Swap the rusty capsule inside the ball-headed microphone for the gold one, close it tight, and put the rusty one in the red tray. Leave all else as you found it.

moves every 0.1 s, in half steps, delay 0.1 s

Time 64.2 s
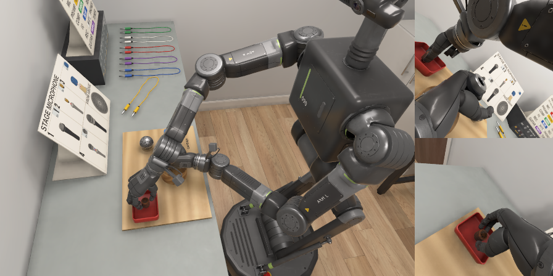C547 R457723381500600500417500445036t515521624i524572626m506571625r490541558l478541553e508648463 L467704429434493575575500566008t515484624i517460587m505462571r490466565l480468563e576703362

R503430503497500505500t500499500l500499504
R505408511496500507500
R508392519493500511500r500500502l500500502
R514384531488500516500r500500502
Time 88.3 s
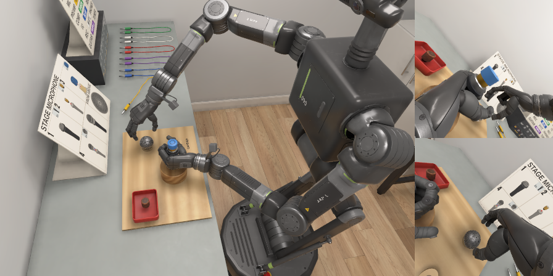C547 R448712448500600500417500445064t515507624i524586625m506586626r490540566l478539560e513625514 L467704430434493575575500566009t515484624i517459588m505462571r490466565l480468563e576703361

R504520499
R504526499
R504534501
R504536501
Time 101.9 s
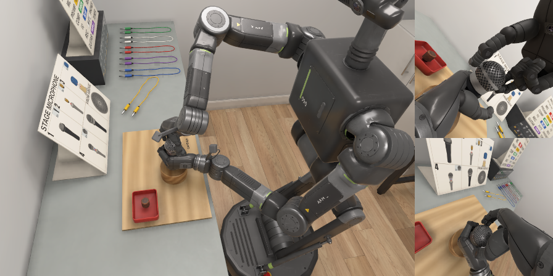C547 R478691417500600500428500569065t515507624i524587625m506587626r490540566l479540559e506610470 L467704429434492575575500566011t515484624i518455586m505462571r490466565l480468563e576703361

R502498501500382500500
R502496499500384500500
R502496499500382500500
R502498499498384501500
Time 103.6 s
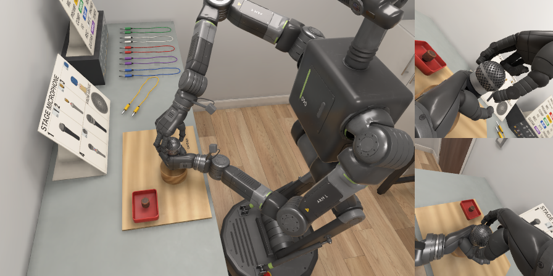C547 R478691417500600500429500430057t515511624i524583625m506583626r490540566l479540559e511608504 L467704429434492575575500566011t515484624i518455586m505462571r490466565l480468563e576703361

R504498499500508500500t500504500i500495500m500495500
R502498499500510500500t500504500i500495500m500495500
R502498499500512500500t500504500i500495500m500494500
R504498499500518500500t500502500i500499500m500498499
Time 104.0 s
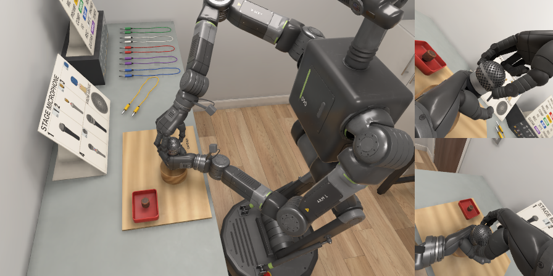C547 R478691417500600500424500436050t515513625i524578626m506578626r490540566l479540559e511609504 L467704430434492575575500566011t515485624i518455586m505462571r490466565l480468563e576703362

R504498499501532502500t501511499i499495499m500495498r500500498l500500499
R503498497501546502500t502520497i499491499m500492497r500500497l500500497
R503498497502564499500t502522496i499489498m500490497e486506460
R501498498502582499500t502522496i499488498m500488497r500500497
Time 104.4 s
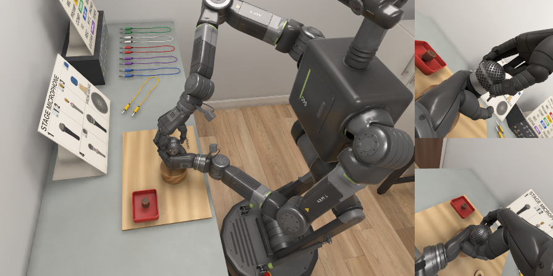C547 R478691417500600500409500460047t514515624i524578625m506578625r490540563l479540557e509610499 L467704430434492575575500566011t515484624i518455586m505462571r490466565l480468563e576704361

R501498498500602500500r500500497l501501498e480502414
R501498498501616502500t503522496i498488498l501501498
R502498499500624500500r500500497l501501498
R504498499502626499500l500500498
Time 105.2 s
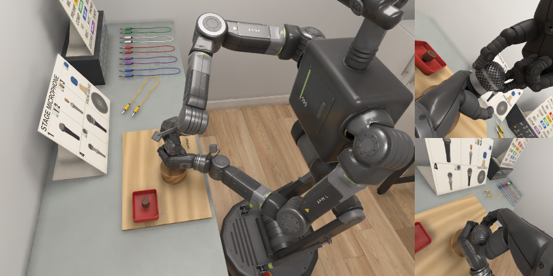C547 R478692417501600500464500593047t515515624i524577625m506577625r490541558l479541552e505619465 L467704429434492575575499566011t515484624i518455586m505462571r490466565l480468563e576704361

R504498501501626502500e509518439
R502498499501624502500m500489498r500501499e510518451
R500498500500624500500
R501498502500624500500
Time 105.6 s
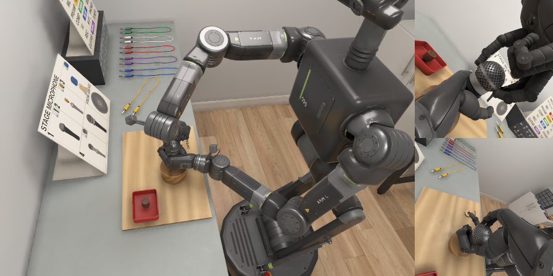C547 R478692417500600500548500588047t515515624i524577625m506577625r490542557l478542551e507623455 L467704429434492575575499566010t515484624i518455586m505462571r490466565l480468563e576704361

R502498501500622500500r499501499
R501498502501624502500
R501498502501624502500
R501498504500626500500
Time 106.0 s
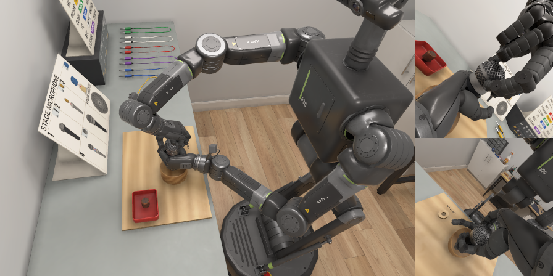C547 R478692417500600501598500522047t515515624i524577625m506577625r490543556l478542551e505629461 L467704429434492575575499566011t515484624i518455586m505462571r490466565l480468563e576704361

R503498503498626501500
R502498501498626501500
R502498501501626502500
R502498501501622502500
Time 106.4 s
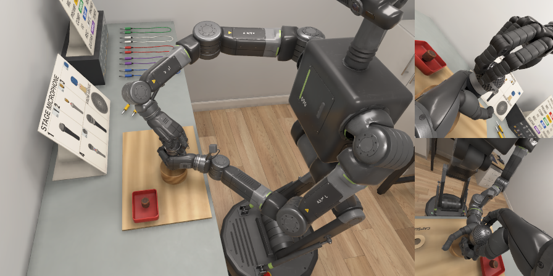C547 R478692417500600501580500440047t515515624i524577625m506577625r489543556l478542551e504629485 L467704429434492575575499566011t515484624i518455586m505462571r490466565l480468563e576704361

R502498501498608501500
R504498499498590501500
R504498499499568502500
R504498499499548502500
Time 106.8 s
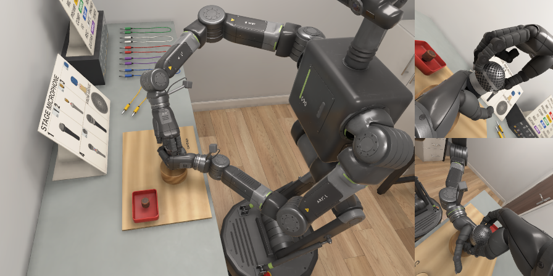C547 R478692417500600500524500403047t515515624i524577625m506577625r489543556l478542551e508624502 L467704430434492575575500566011t515484624i518455586m505462571r490466565l480468563e576704361

R504498499499526502500
hold
hold
hold
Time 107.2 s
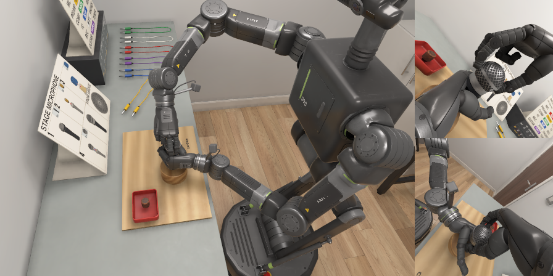C547 R478692417500600500516500401047t515515624i524577625m506577625r489543556l478542551e509622505 L467704429434492575575500566011t515484624i518455586m505462571r490466565l480468563e576704361

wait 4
R502500499
hold
hold
R504498499
hold
Rt501511499i499494500m500494499
R504498499502498499500t501500500i500500501m500499500
R504498499502494499500t500499500i500501500m500501500
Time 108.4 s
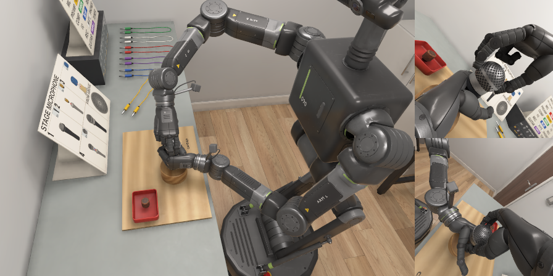C547 R478692417500600500517500401048t515515624i524578626m506578626r489543556l478542551e509622504 L467704430434492575575500566011t515485624i518455586m505462571r490466565l480468563e576704362

R504500499500492500500t500498500i500501500m500501500
R504500499500486500500t500498500i500502499m500502500
R502498499500478500500t500497500i500503500m500502500
R502496499500462500500t500494500i500507500m500508500r500500503l500499502
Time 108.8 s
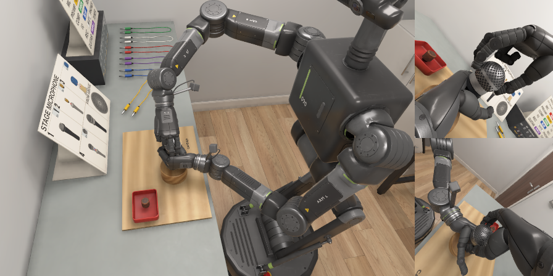C547 R478692418500600500524500403053t515513625i524580625m506580626r489543556l478542551e508624503 L467704429434492575575500566011t515484624i518455586m505462571r490466565l480468563e576704362

R501496498500444500500m500508499r500499504l501497503
R503498497500422500500m500505500r500498507l501498505
R501498498500402500500l500499503
R503498497500386500500m500499500r500500504l500500502
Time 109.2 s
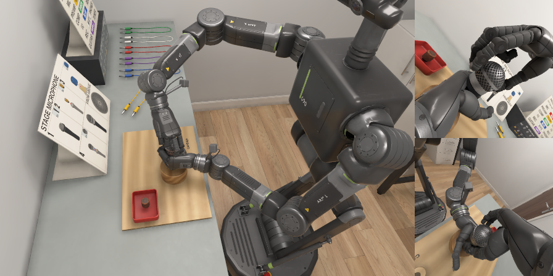C547 R478692418500600500563500422065t515507625i524586626m506587625r490541561l479539555e505629491 L467704429434492575575500566011t515484624i518455586m505462571r490466565l480468563e576704361

R503498497501382502500r500500502l500500502
R503498497501382502500r500500502l501499502
R504496499502382501500l501500502
R504496499502380501500r500500502l501500502
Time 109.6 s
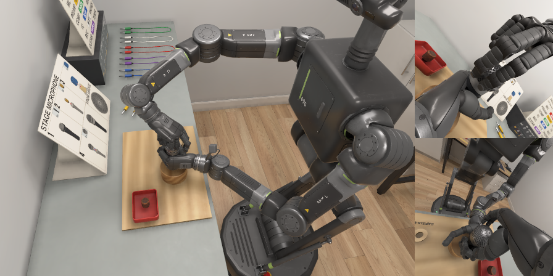C547 R478692417500600499600500491065t515507624i524586626m506586625r490541565l478539558e504631468 L467704429434492575575499566011t515484624i518455586m505462571r490466565l480468563e577704361

R502496499502380501500
R501496502502382501500l500500501e513474446
R501496502502382501500
R501498502501382502500
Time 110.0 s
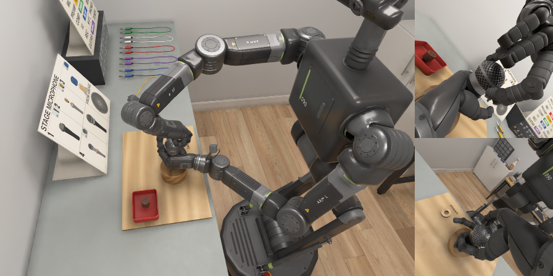C547 R478692417500600500575500567065t515507624i524586626m506586625r490541566l479539559e506626456 L467704429434492575575499566011t515484624i518455586m505462571r490466565l480468563e576703361

R502500499500380500500
R502498499500382500500
R502496501500380500500
R502496501500382500500
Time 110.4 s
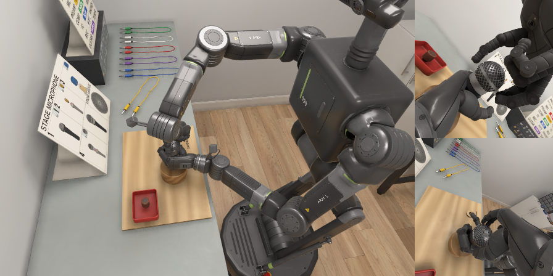C547 R478692417500600500491500600065t515507624i524586626m506586625r490541566l478539559e506619460 L467704429434492575575499566011t515484624i518455586m505462571r490466565l480468563e576703361

R502498501500382500500
R502498499500384500500
R502498501500382500500e504458568
R502496501500382500500
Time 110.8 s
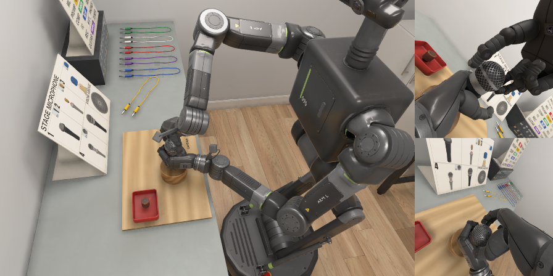C547 R478692417500600500429500570065t515507624i524586626m506586625r490541566l478539559e506610472 L467704429434492575575500566011t515484624i518455586m505462571r490466565l480468563e576703361

R504498501500382500500
R504496499498382501500
R504498499500382500500
R502496499500390500500e519492584
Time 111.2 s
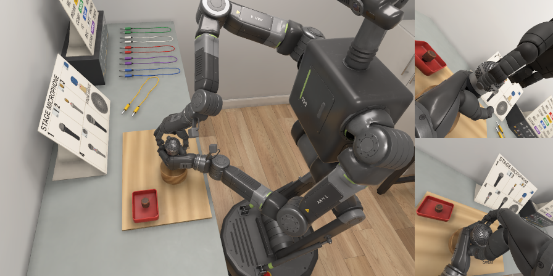C547 R478692417500600500400500495065t515507624i524586626m506586625r490541566l478539559e508606491 L467704429434492575575500566011t515484624i518455586m505462571r490466565l480468563e576704361

R502498499498404501500e518502572
R500498500498424501500e514512559
R500498500498444501500e508518541
R499498498500462500500
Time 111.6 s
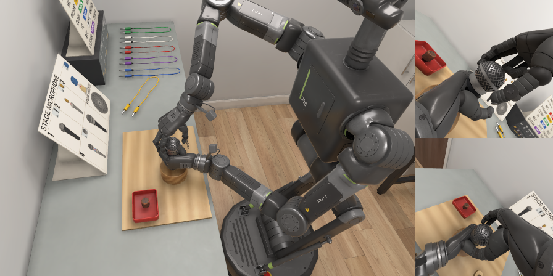C547 R478692418500600500422500438065t515507624i524586626m506586625r490541566l478539559e511608503 L467704429434492575575500566011t515484624i518455586m505462571r490466565l480468563e576704361

R499496498
hold
Re500508506
hold
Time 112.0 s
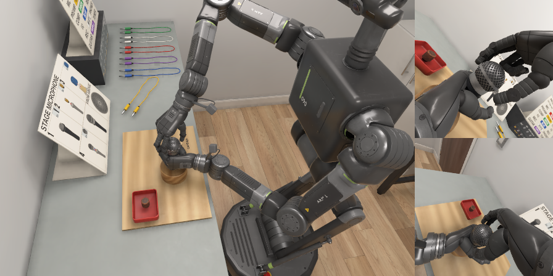C547 R478692417500600500430500429065t515507624i524586626m506586625r490541566l478539559e511608504 L467704429434492575575500566011t515484624i518455586m505462571r490466565l480468563e576703361

hold
Rt500502500i500498500m500497500
R504498499500502500500t500505500i500495500m500495500
R504498499500504500500
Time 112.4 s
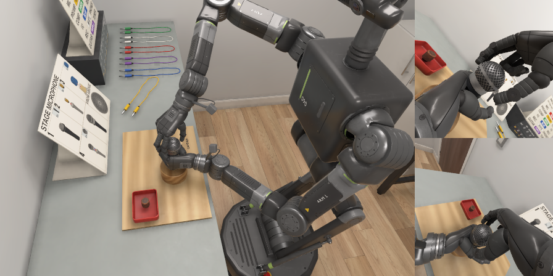C547 R478692418500600500430500429063t515508624i524585626m506585625r490541566l478539559e511608504 L467704429434492575575500566011t515484624i518455586m505462571r490466565l480468563e576703361

R504498499500506500500t500504500i500495500m500495500
R502498499500508500500t500504500i500495500m500495500
R501498498500510500500t500504500i500495500m500495500
R501498498500514500500t500504500i500499500m501500500
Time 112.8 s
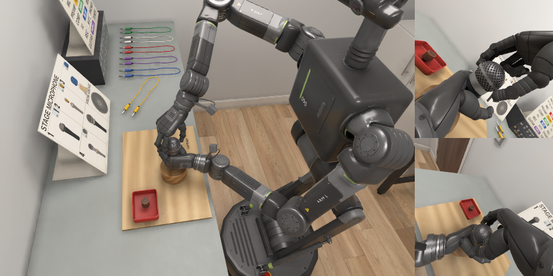C547 R478692418500600500426500433051t515513625i524579626m506579626r490541566l478539559e511609504 L467704430434492575575500566011t515485624i518455586m505462571r490466565l480468563e576703362

R504498499500518500500t500499500
R504498499500530500500t501507499i499496499m500496499r500500499l500500499
R502498499501544502500t501515498i499491499m499491498r500500497l501501498
R501498498500564500500t501522496i498488498m499487497l501501497
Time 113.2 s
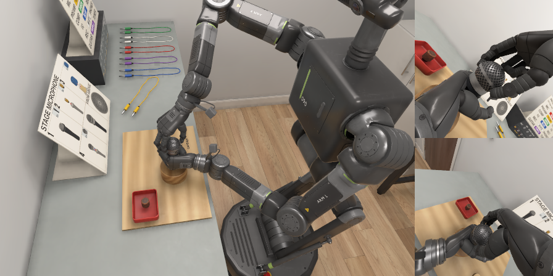C547 R478692418500600500416500445049t515515624i524579625m507580625r490541566l478539559e510611502 L467704430434492575575500566011t515484624i518455586m505462571r490466565l480468563e576703362

R501498498500584500500r500500497e482504441
R501498498502602499500t502522496i499488498m500488497r500500497l501500498
R502498499502616501500l500500498
R504498499502624501500r500500497l500500498
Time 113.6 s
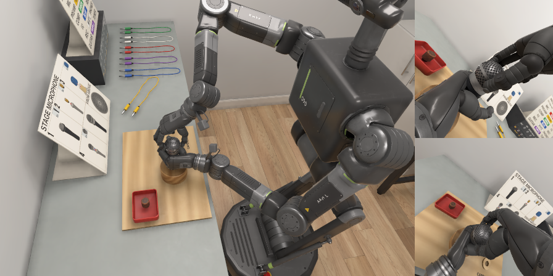C547 R478692417501600500400501502047t515516624i524577625m506578625r490541562l479540556e506612487 L467704430434492575575500566011t515484624i518455586m505462571r490466565l480468563e576703362

R502496499501624502500t502522496l500500498
R502498501501624502500r500501497l500501498e496524405
R502498501502626499500
R504498501502624499500r500501497l500501498
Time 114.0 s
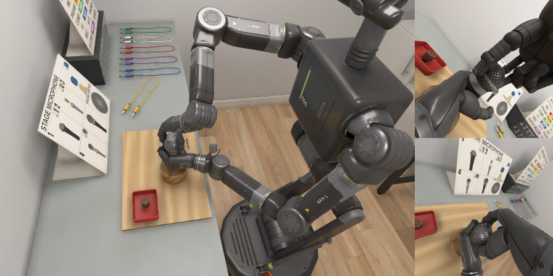C547 R478692417500600499437501577047t515516624i525577625m506578625r490541559l478540553e505618469 L467704429434492575575500566011t515485624i518455586m505462571r490466565l480468563e576704362

R504498501502624499500e507528433
R502498501502624501500e513508438
R502496501501624502500r500501498l500501499
R502496501500624500500
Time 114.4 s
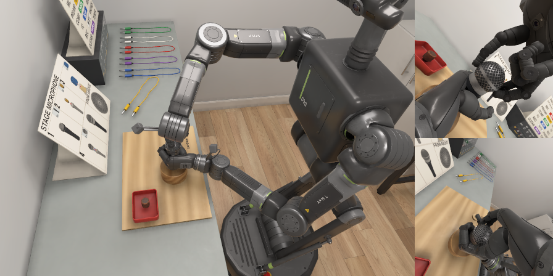C547 R478692417500600500518500598047t515515624i525577625m506578625r490542557l478541552e507622457 L467704429434492575575500566011t515484624i518455586m505462571r490466565l480468563e577704362

R502498501500624500500
R502498501500624500500
R502498501500622500500
R503498503500624500500
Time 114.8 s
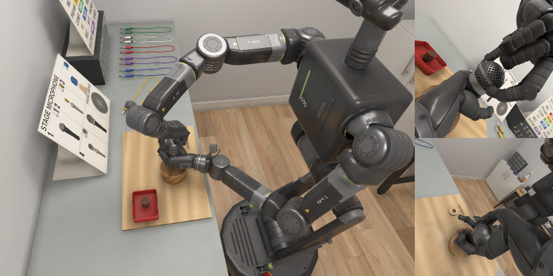C547 R478692417500600500586500551047t515515624i525577625m506578625r490543556l478542551e506629459 L467704429434492575575499566010t515484624i518455586m505462571r490466565l480468563e577704362

R503498503500622500500e486504586
R502498501500626500500
R502498501500624500500
R502498501500626500500
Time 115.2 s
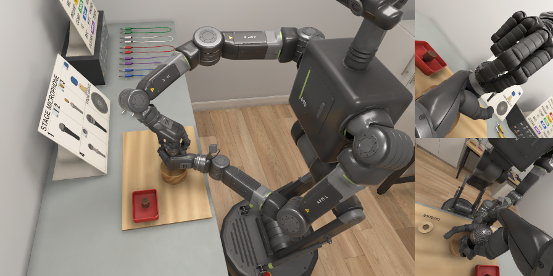C547 R478692417500600501591501459047t514516624i525576625m506578625r490543556l478542551e504629479 L467704429434492575575499566011t515484624i518455586m505462571r490466565l480468563e577704361

R502496501498622501500
R504496501498610501500
R504496499498590501500
R503496497498566501500
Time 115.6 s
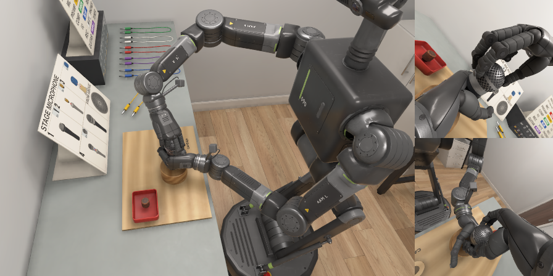C547 R478692418501600501544501410047t514516624i525576625m506578625r490543556l478542551e507625500 L467704430434493575575500566011t515484624i518455586m505462571r490466565l480468563e577704361

R503496497498548501500
R504496499498528501500
hold
hold
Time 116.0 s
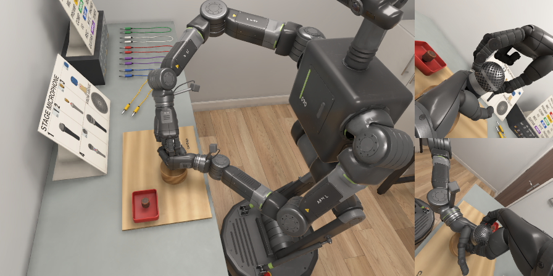C547 R478692418501600500516500401047t514516624i525576625m506578625r490543556l478542551e509622504 L467704429434493575575500566011t515485624i518455586m505462571r490466565l480468563e577704361

hold
hold
R504498499501498502500t502511499i499494500m500494499
R502498499501496502500t500501500i500499500m500499500
R502498499500492500500t500499500i500501500m500501500
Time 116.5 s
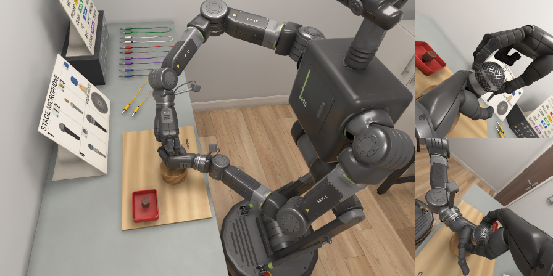C547 R478692418500600500517500401047t514515624i525577625m506578625r490543556l478542551e509622504 L467704429434493575575500566011t515484624i518455586m505462571r490466565l480468563e577704362

R502498499500490500500t500498500i500501500m500501500
R502498499500482500500t500498500i500502500m500502500
R502498499500472500500t500497500i500502500m500502500
R504498499500454500500t500493500i499508500m500508500r500500503l501498502
